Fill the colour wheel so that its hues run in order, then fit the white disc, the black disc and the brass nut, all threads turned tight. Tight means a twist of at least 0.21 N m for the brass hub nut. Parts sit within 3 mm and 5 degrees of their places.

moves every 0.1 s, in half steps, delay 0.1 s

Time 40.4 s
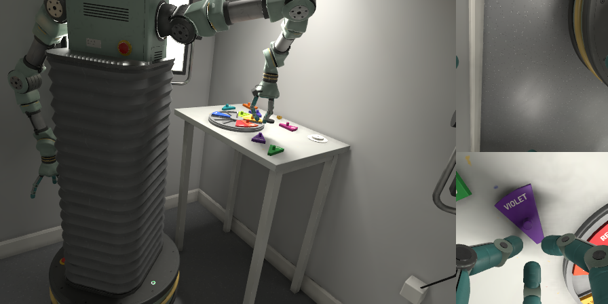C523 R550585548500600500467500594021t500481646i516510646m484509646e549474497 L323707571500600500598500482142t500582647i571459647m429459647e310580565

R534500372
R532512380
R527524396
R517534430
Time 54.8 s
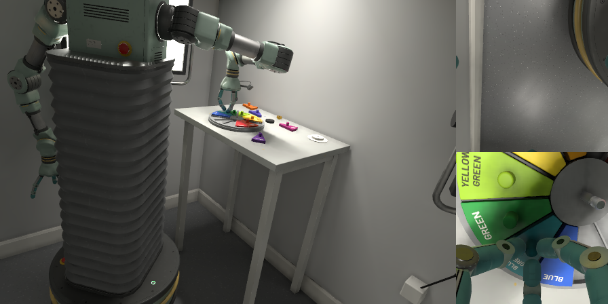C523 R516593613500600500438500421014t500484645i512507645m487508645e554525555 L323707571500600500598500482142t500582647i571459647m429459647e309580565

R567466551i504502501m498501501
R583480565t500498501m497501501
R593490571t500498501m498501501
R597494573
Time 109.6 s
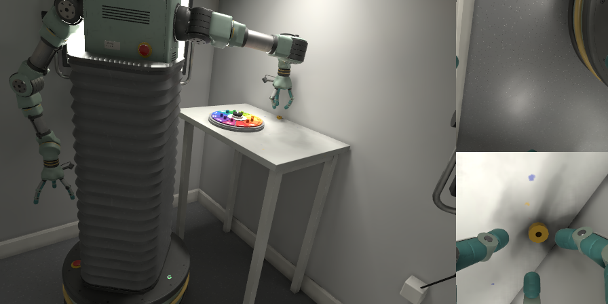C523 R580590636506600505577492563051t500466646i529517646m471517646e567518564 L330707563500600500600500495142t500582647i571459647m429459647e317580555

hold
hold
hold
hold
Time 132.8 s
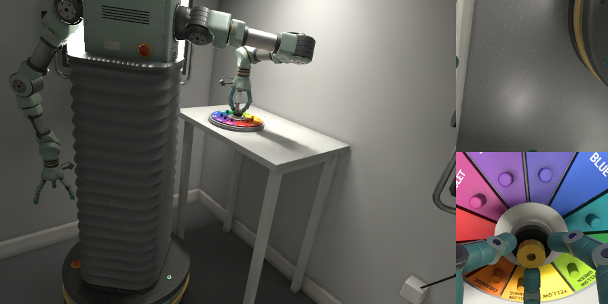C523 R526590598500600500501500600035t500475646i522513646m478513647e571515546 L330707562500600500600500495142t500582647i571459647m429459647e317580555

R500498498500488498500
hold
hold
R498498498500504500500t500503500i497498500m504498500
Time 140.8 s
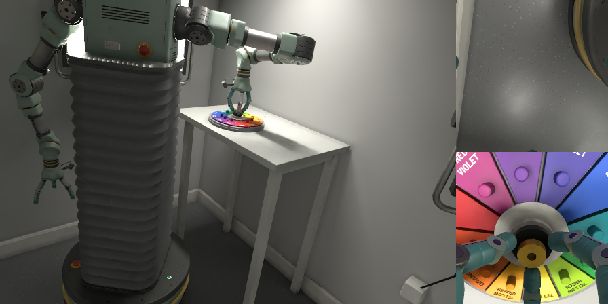C523 R526590598500600501492500600035t500474647i523513647m478513646e571515546 L330707562500600500600500495142t500582647i571459647m429459647e317580555

hold
hold
R500498498500504500500t500505500i496498500m503498500
R500496498500508500500i495497500m504498500
R500496498500518500500t500505500m504498500
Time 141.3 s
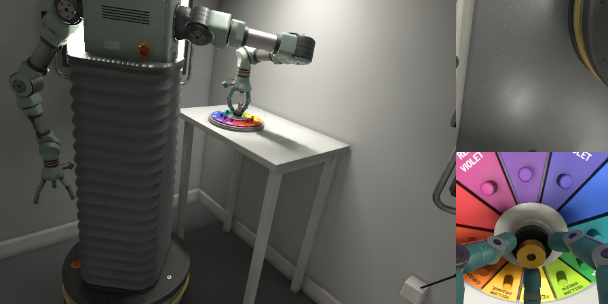C523 R526591598500600500492500600032t500477647i521512647m479512646e571515546 L330707562500600500600500495142t500582647i571459647m429459647e317580555

R500496498500528500500t500504500i496497500m504498500
R498498498500548500500t500503499i496498499m503498499
R498498498500568500500t500508497i490494495m509494496
R498498498500592500500t500512494i486492492m513492493
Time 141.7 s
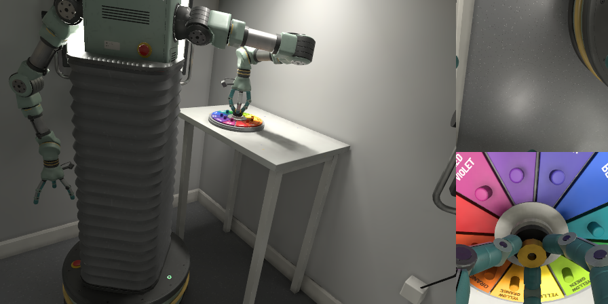C523 R526590598500600500513500599024t500480647i517510647m482511646e571515546 L330707562500600500600500495142t500582647i571459647m429459647e317580555

R500498498500610500500t500510495i489494494m511493494
R500498498500622500500t500508496i490495495m509493495
R498496498502626500500
R498496498502628500500t500509496i489494495m509492495
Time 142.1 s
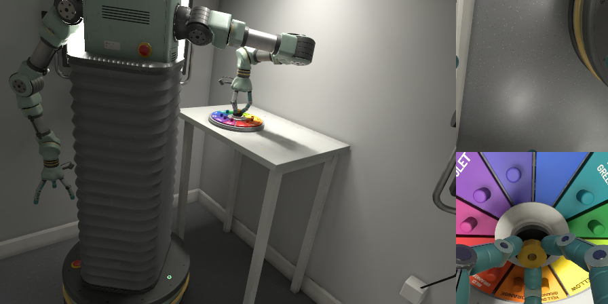C523 R526591598500600500571500570022t500481646i516509646m484510646e571516546 L330707562500600500600500495142t500582647i571459647m429459647e317580555

R498496498500628500500t500510496i488494494m510492494
R498496498500628502500m511492494
R498496498500628500500
R498496498500628500500e502494502
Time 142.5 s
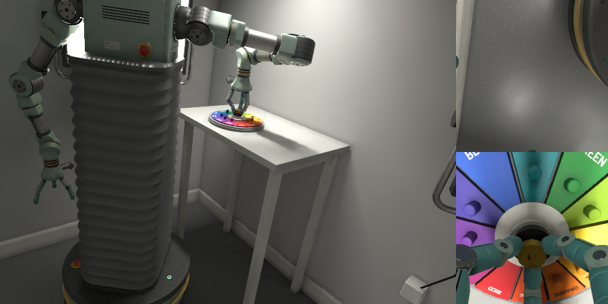C523 R526591598500600500600500500022t500481646i516509646m484510646e570516546 L330707562500600500600500495142t500582647i571459647m429459647e317580555

R498498498500628500500
R500496498500628500500
R500496498500628500500
R500496498500628500500t500509496i489494495m510492495
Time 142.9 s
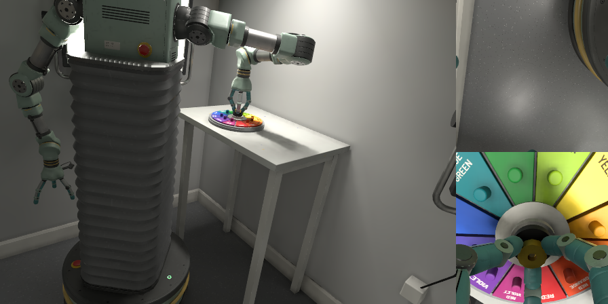C523 R526591598500600500571500430022t500481646i516509646m484510646e571516546 L330707562500600500600500495142t500582647i571459647m429459647e317580555

R498496498500628500500
R498498498502628500500
R498498498500628500500
R498498498500628500500i490494495m509492495
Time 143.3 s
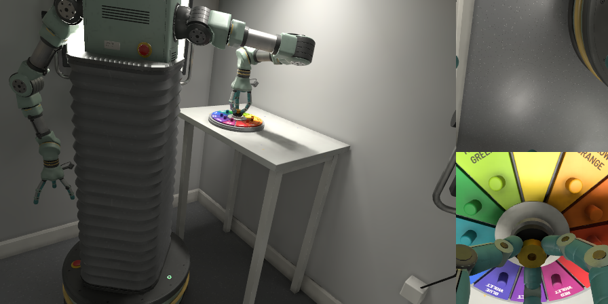C523 R526591598500600500502500400022t500481646i516509646m484510646e571516546 L330707562500600500600500495142t500582647i571459647m429459647e317580555

R498496498500628500500
R500496498500628500500
R500496498500628500500
R500498498500628500500
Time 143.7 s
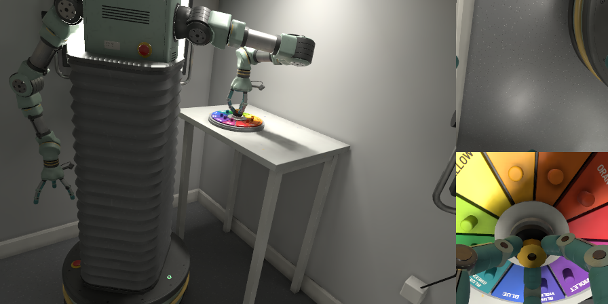C523 R526591598500600500431500428022t500481646i516509646m483510646e570516546 L330707562500600500600500495142t500582647i571459647m429459647e317580555

R498498498500628500500
R498496498500628500500
R498496498500628500500
R500498498500628500500
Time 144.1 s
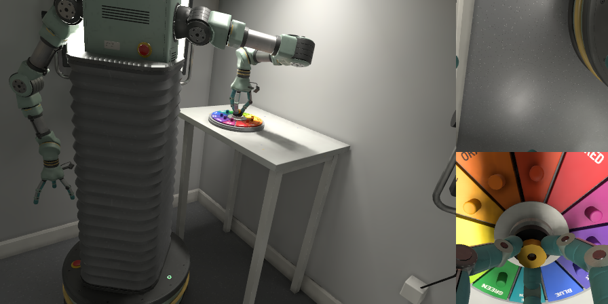C523 R526591598500600500400500507022t500481646i516509646m483510646e570517546 L330707562500600500600500495142t500582647i571459647m429459647e317580555

R500498498502628500500
R498496498502628500500
R498496498500620500500
R498498498500584502500
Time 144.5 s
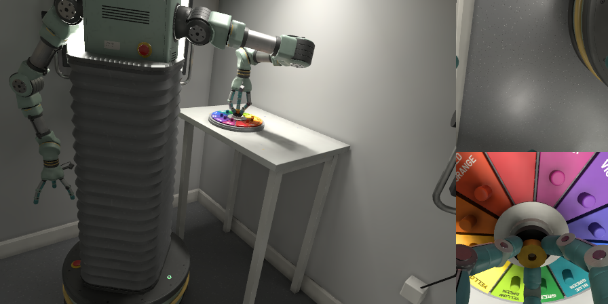C523 R526591598500600501427500568022t500481646i516509646m483510646e570518545 L330707562500600500600500495142t500582647i571459647m429459647e317580555

R500498498500544502500
Rt500508497i491496496m507493496
hold
hold
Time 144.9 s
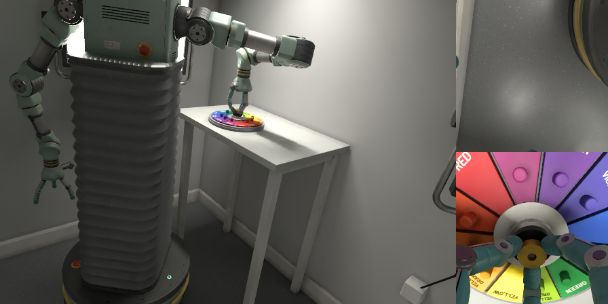C523 R526591598500600500449499586022t500481646i516509646m483510646e570518545 L330707562500600500600500495142t500582647i571459647m429459647e317580555

Ri492495496m508493496
hold
Rt500506497i494496497m506495497
R500498498
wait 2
R500498498500496500500t500503499i497498499m503497499
R500498498500492500500t500500501i499500500m500499500
R500498498500482500500t500498500i501501500m499501500
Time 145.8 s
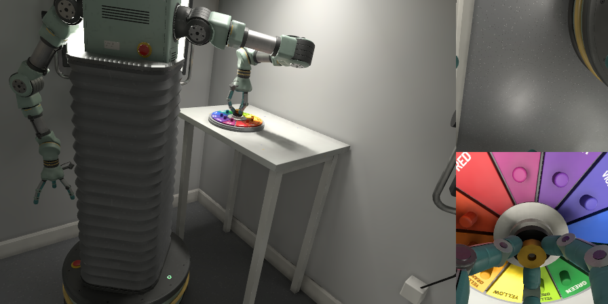C523 R526591598500600500447499585023t500481646i517510646m483510646e570518545 L330707562500600500600500495142t500582647i571459647m429459647e317580555

R500498498500472498500t500497500i502501500m498501500
R500498498500452498500t500496500i504502500m497502500
R500498498500432500500t500496500m496502500
R500498498500406500500m498501500
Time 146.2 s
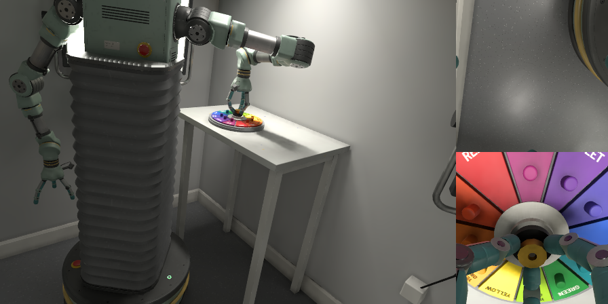C523 R526591598500600500427500568031t500476647i520512647m480511646e570518545 L330707562500600500600500495142t500582647i571459647m429459647e317580555

R500498498500384500500i502501500m499501500
R500498498500370500500t500499500m499501500
R500498498500364500500
R500498498500364500500t500499500i501500500
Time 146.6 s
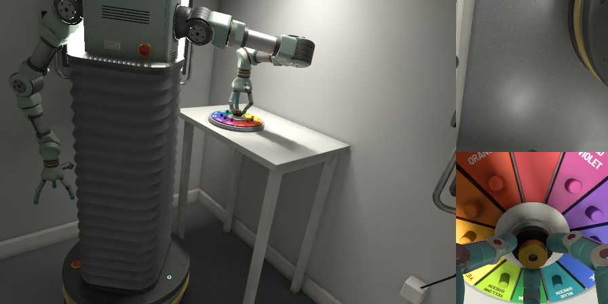C523 R526591598500600500401500511034t500475647i521513647m478512646e570517545 L330707562500600500600500495142t500582647i571459647m429459647e317580555

R498498498500364500500
R498496498500364500500
R498496498500364500500
R500498498500362500500
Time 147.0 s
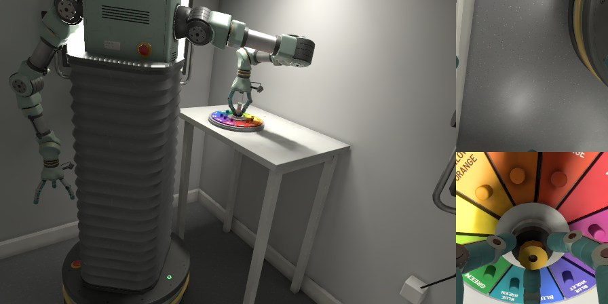C523 R526591598500600500432499427035t500474647i522513647m478513646e570517546 L330707562500600500600500495142t500582647i571459647m429459647e317580555

R500498498502362500500
R500498498502364500500
R500496498502364500500
R500496498500364500500
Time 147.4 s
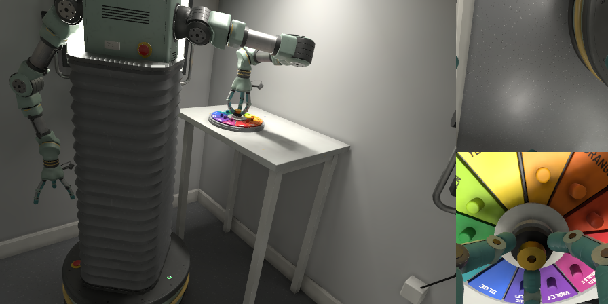C523 R527591598500600500498500400035t500474647i522513647m478513646e570516545 L330707562500600500600500495142t500582647i571459647m429459647e317580555

R500498498500364500500
R498498498500364500500
R498498498500364500500
R498498498500362500500
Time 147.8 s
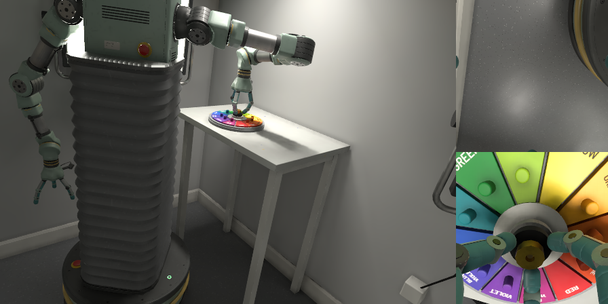C523 R527591598500600500572500431035t500474647i522513647m478513646e570516546 L330707562500600500600500495142t500582647i571459647m429459647e317580555

R500498498500362500500
R500498498500364500500
R500496498500364500500
R498498498500364500500
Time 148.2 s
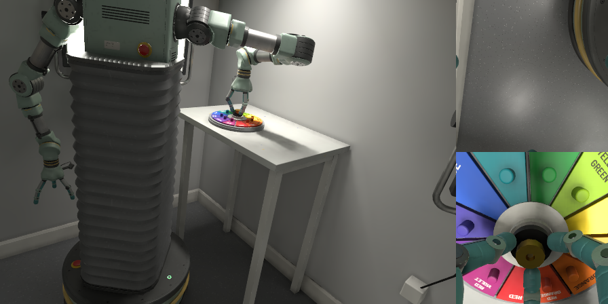C523 R527591598500600500600500507035t500474647i522513647m478513646e570516546 L330707562500600500600500495142t500582647i571459647m429459647e317580555

R498498498500364500500
R498498498500364500500
R500496498500364500500
R500496498500362500500
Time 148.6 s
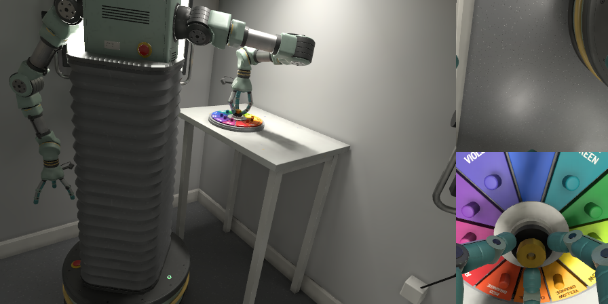C523 R526591598500600500562500578035t500474647i522513647m478513646e570516546 L330707562500600500600500495142t500582647i571459647m429459647e317580555

R500496498500370500500
R498498498500410500500
R498498498500454500500
hold
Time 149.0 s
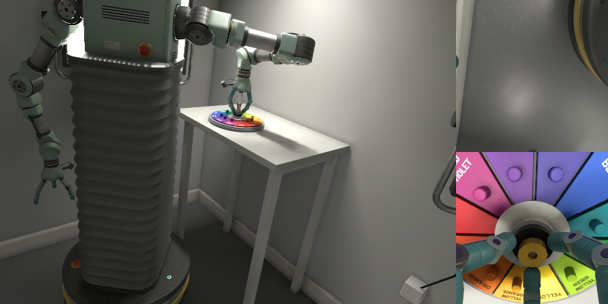C523 R527591598500600500498500600035t500474647i522513647m478513646e571515546 L330707562500600500600500495142t500582647i571459647m429459647e317580555

hold
R500498498
Rt500504500i496498500m503498500
R500498498500504500500t500505500m504498500
R500498498500508500500t500505500i496497500
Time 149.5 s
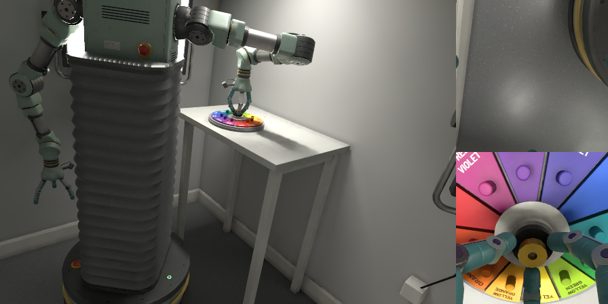C523 R527591598500600500495500600032t500476647i521512647m479512646e571515546 L330707562500600500600500495142t500582647i571459647m429459647e317580555

R500498498500518500500t500505500i496498500m504498500
R500498498500528500500t500502499i497498498m502499499
R500498498500548500500t500507497i489494495m509495496
R500498498500568500500t500511494i483491491m514492492
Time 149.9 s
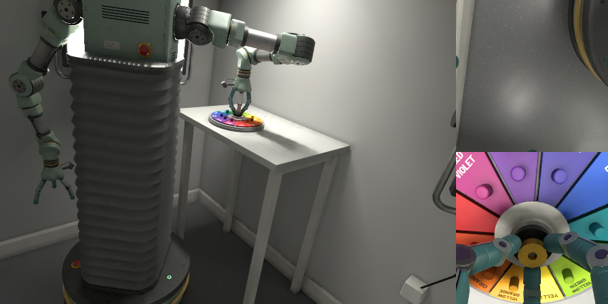C523 R527591598500600500507500600025t500480647i519510647m483510646e571516546 L330707562500600500600500495142t500582647i571459647m429459647e317580555

R500498498500596500500t500508496i487493494m509494495
R500496498502616500500t500509496i486493493m509493495
R500496498502630500500m509493495
R500496498500636500500t500510496i486493493m510493495
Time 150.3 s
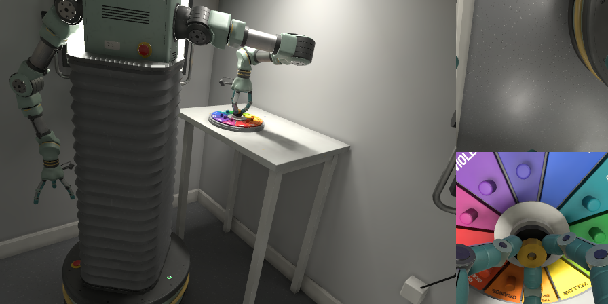C523 R527591598500600500569500572021t500481646i517509646m485509645e571516546 L330707562500600500600500495142t500582647i571459647m429459647e317580555

R500496500500638500500
R500496500500638500500
R500496500500636498500t500512495m511493494e502496504
R500496500500636500500t500513494i485492492m513493493
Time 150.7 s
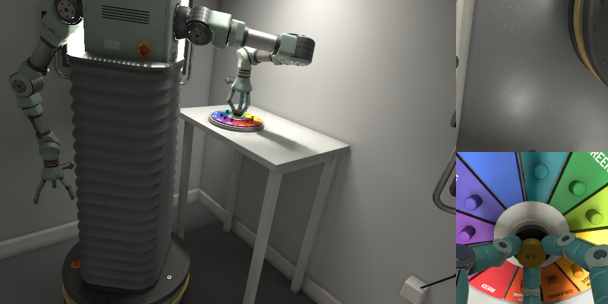C523 R527591598500600500600500507021t500480646i516509646m484508645e570516546 L330707562500600500600500495142t500582647i571459647m429459647e317580555

R500496500500636500500t500514493i484490491m515492491
R500496500502638500500t500515493
R500496500502638498500t500514493
R500496500500638498500i485490491
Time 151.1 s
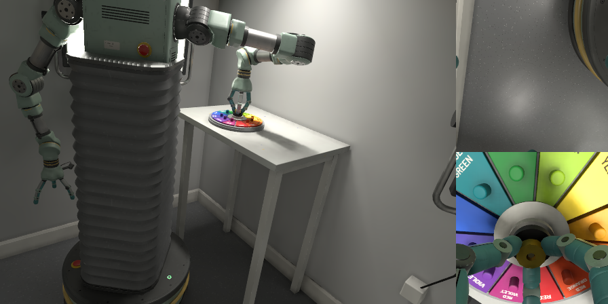C523 R526591598500600500565500424021t500481646i516509646m485509645e571516546 L330707562500600500600500495142t500582647i571459647m429459647e317580555

R502496500500638500500
R502496500500638500500
R502496500502636500500
R502496500500636498500i484489490m515489490
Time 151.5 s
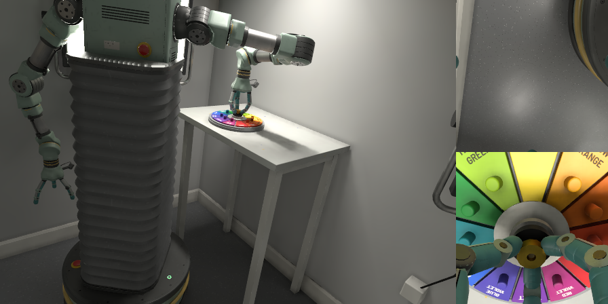C523 R526591598500600500498500400021t500481645i516509646m485510645e570516546 L330707562500600500600500495142t500582647i571459647m429459647e317580555

R502496500500636498500
R504496500500638500500
R504496500500638500500t500514493i482491490m514486490
R504496498500634500500
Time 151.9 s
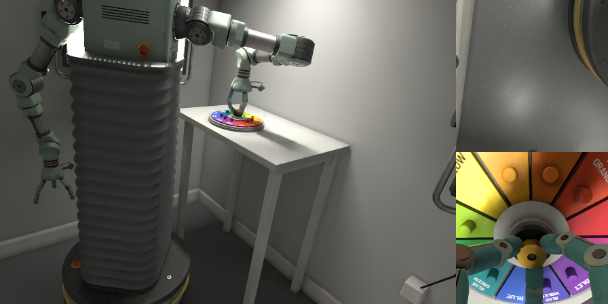C523 R526591598500600500425500434021t500481645i518506646m486512645e570517546 L330707562500600500600500495142t500582647i571459647m429459647e317580555

R502496496500608498500i479494489m513483489
R500496498500578498500t500508497i484501494m509487494
R500496498500556500500t500509496i483504493m509484492
R498498498500500500500t500510495i481505492m510480490
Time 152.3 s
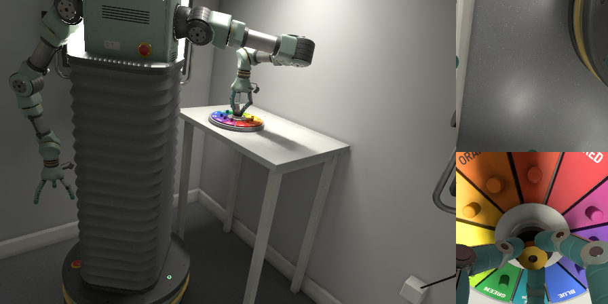C523 R527591598500600500401500490020t500483645i518502645m486514645e570517546 L330707562500600500600500495142t500582647i571459647m429459647e317580555

Ri480505492m510479490
Ri480506493m510478490
Ri480506493m510480490
hold
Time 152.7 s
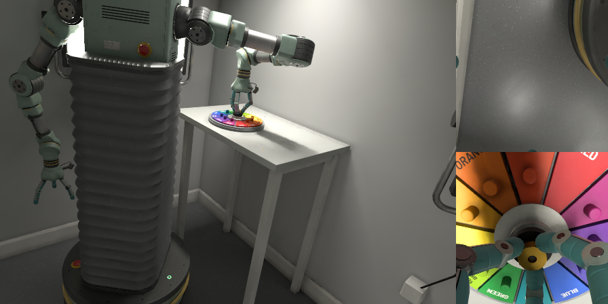C523 R526591598500600500401500485020t500483645i517503645m484512645e570517545 L330707562500600500600500495142t500582647i571459647m429459647e317580555

Rt500511495i480506492m512479489
R500498500500502500500t500518490i471500485m523474480
R500498500500504500500t500520489i470500484m525473478
R500498500500508500500i470500483m525473477
R498498500500514500500m524473478
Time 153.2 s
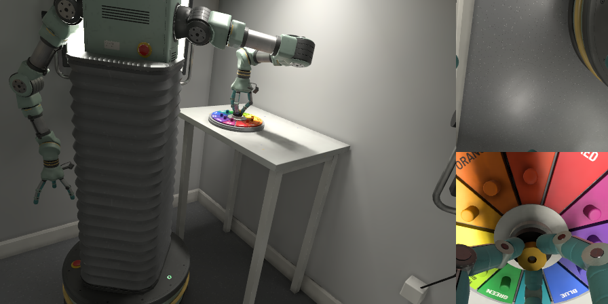C523 R527591598500600500401500486019t500483645i516505645m484512645e570517545 L330707562500600500600500495142t500582647i571459647m429459647e317580555

R498498500502520500500i470501484m523473479
R498498502502526500500
R498496502500524500500
R498496502500520500500i469503484m523472478
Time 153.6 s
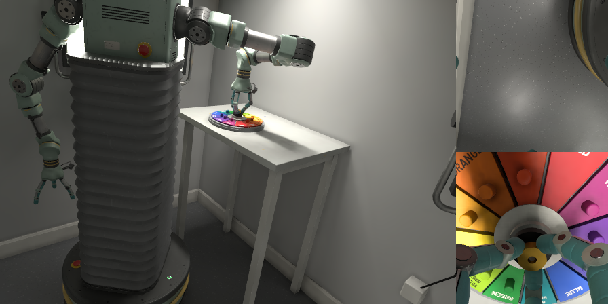C523 R526591598500600500400500497019t500484645i516505644m484512645e570517545 L330707562500600500600500495142t500582647i571459647m429459647e317580555

R498498502500514500500
R498498502502512500500
R498498498500496500500i469504484
R498498498500494500500
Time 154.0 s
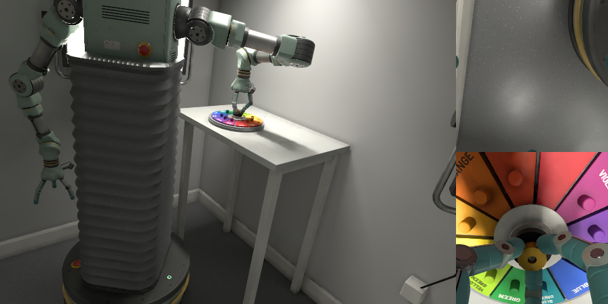C523 R526591598500600500400500505019t500483645i516505644m484512645e570517545 L330707562500600500600500495142t500582647i571459647m429459647e317580555

Rt500519490i469505485m522471478
R498498500
hold
Rt500511495i483499493m515483490
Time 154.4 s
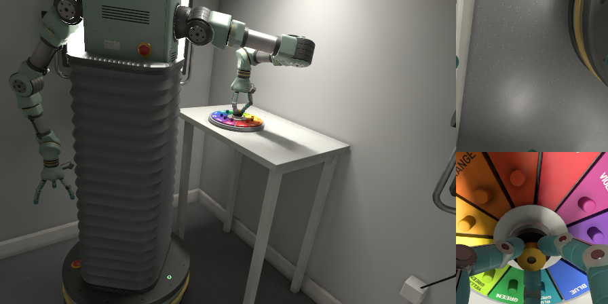C523 R526591597500600500400500501019t500483645i515507645m482510645e570517545 L330707562500600500600500495142t500582647i571459647m429459647e317580555

R500496500t500501499i498499499m502499499
Rt500499500i501500500m500501500
R500494500t500498500i502501500m498501500
Rt500497500i502502500m497501500
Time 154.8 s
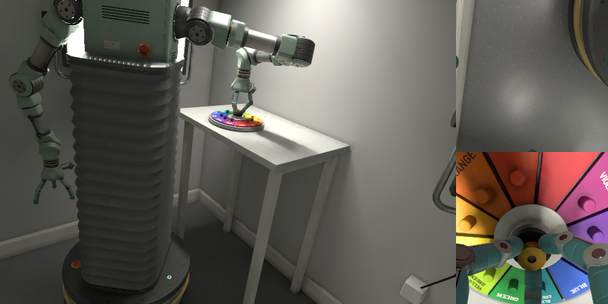C523 R526591598500600500400500501024t500481645i518506645m481512646e570517545 L330707562500600500600500495142t500582647i571459647m429459647e317580555

R498492498t500494500i505505500m495502500
R498488498t500493501i506507501m495502501
R498480498t500494501m497501501
R498464500
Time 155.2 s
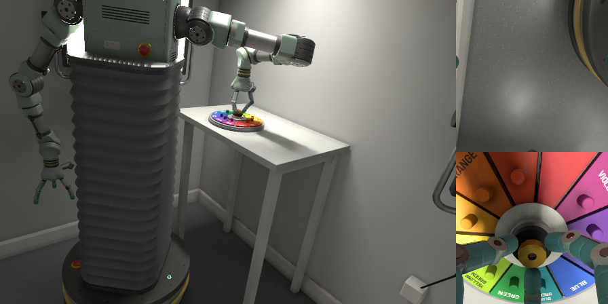C523 R526589598500600500400500502037t500474646i523512646m476514646e570516545 L330707562500600500600500495142t500582647i571459647m429459647e317580555

R494440504
R484420516t500499501
R468410534
R457414549
